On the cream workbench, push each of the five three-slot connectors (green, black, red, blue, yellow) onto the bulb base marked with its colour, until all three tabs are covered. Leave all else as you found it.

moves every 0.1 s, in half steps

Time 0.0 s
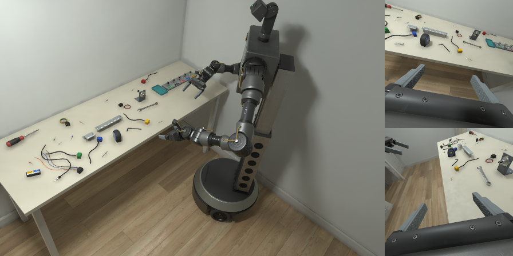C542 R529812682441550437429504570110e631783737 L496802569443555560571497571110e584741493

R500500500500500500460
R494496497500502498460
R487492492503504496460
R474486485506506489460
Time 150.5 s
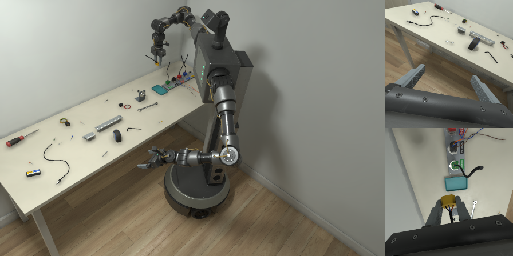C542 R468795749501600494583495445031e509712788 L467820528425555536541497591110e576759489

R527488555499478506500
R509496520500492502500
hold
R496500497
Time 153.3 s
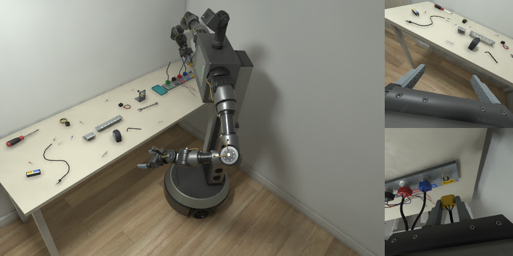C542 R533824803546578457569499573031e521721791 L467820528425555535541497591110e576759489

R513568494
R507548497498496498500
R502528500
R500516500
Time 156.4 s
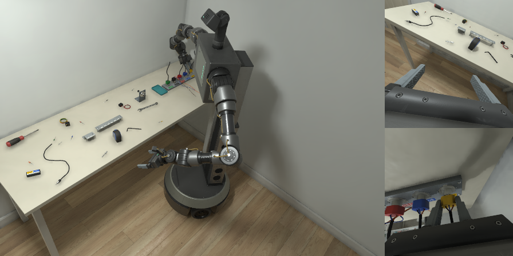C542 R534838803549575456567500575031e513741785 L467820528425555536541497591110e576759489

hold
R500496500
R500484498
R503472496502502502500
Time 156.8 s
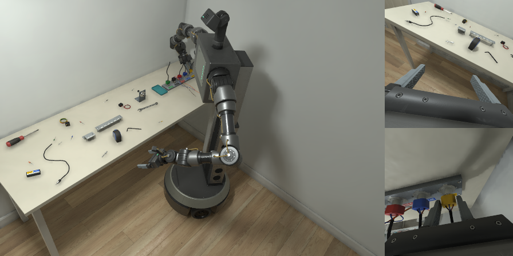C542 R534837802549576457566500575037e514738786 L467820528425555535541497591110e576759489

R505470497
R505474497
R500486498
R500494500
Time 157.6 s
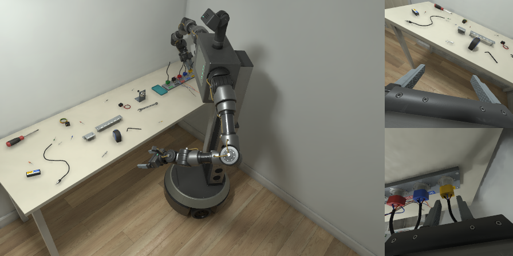C542 R535831802548577457567500574037e517731789 L467820528425555535541497591110e576759489

hold
hold
R500502500
R502508500
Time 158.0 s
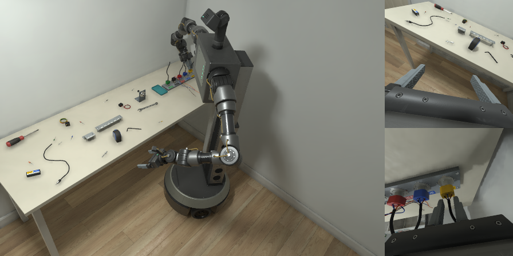C542 R535832802548577457567500574023e517731789 L467820528425555535541497591110e576759489

R502512500
R500516498
R498518498
R498526498
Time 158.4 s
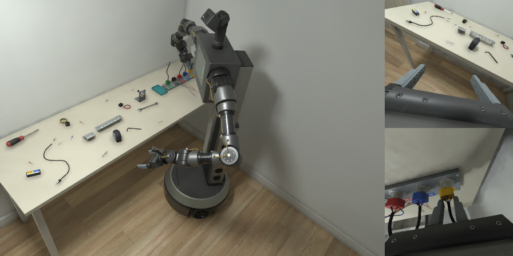C542 R535833802548577457567500574023e516733788 L467820528425555536541496591110e576759489

R498532500
R498536500
R498540500
R498542500
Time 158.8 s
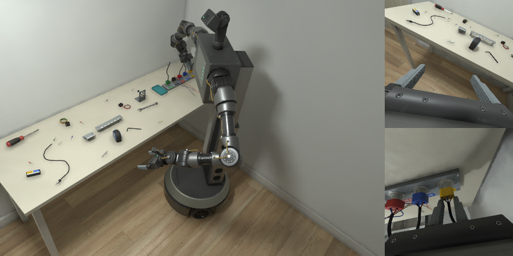C542 R535834802548576457567499574023e515736787 L467821527425555536540496591110e576759489

R498538500
R498538500
R498536500
R498526498
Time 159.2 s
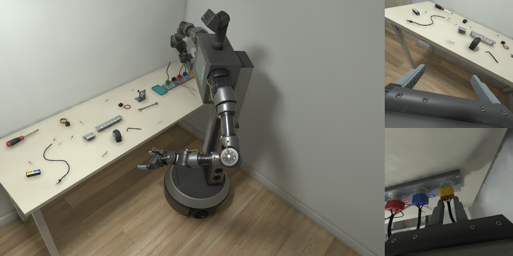C542 R535834802548576457568499574023e514737786 L467821527425555536540496591110e576759489

R498514498
R498506498
R500502498
R500500498
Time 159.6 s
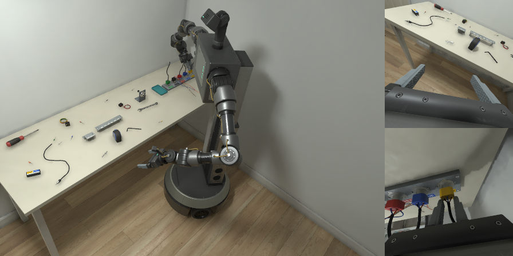C542 R535834802548576457567500574023e516734788 L467820528425555536541497591110e576759489

hold
hold
hold
R500500502
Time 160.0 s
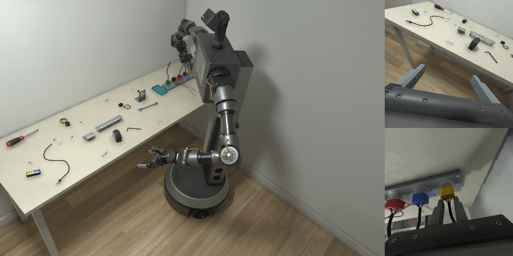C542 R535834802548577457567500574023e516734788 L467820528425555535541497591110e576759489

R500498502500500500515
hold
hold
hold
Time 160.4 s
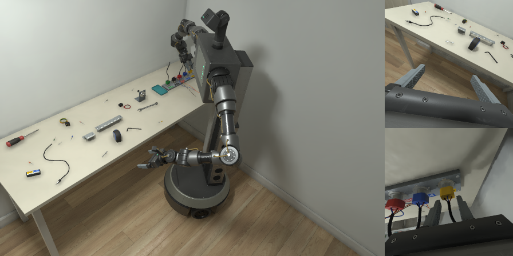C542 R535834802548577457567500574037e516734788 L467820528425555535541497591110e576759489

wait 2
R500502500
R498512500
R496522501
R496524501
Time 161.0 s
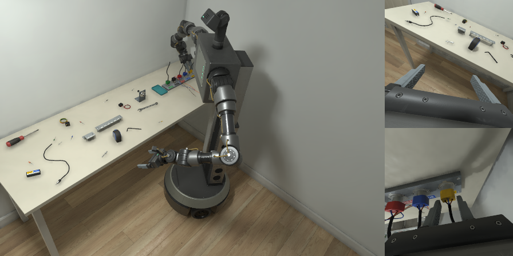C542 R535836802548577457567500574038e515736787 L467820528425555535541497591110e576759489

R496520501
R498512502
hold
R500502500
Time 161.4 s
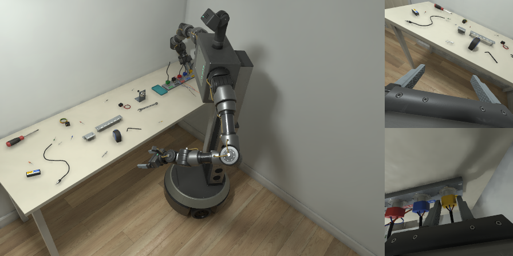C542 R534839802548576457567500574038e514740785 L467820528425555535541497591110e576759489

R500502500500500502462
hold
hold
hold
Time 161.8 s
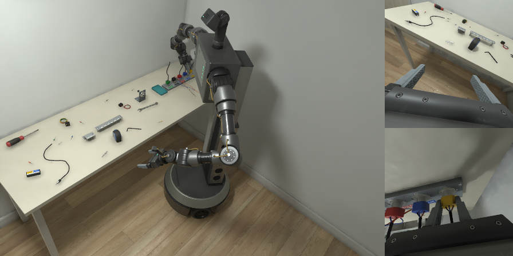C542 R534839803547577457567501574031e514740785 L467820528425555535541497591110e576759489

hold
R498496498
R498494498
hold
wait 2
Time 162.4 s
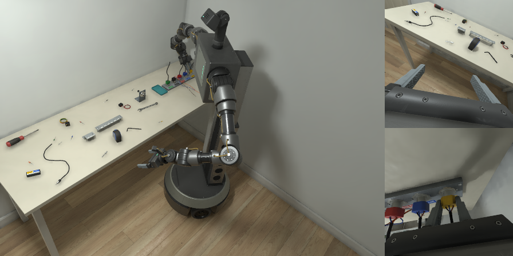C542 R534839803547577457567501574031e514739786 L467820528425555535541497591110e576759489

R498498500500500500523
R500500500
hold
R500500502
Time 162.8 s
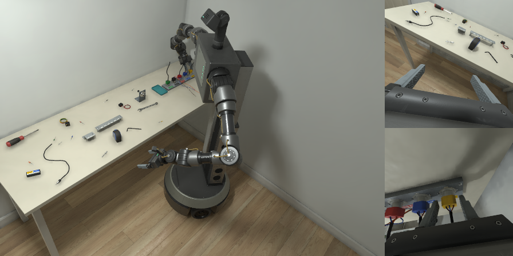C542 R534839802547577457567501574054e514740785 L467820528425555535540497591110e576759489

hold
hold
hold
hold
R495492503
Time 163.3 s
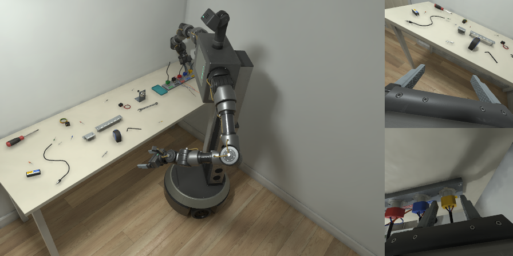C542 R534839803547577457567501574054e514740785 L467820528425555535541497591110e576759489

R488484508
R481470517
R478460521502500502500
R482462521506500511500
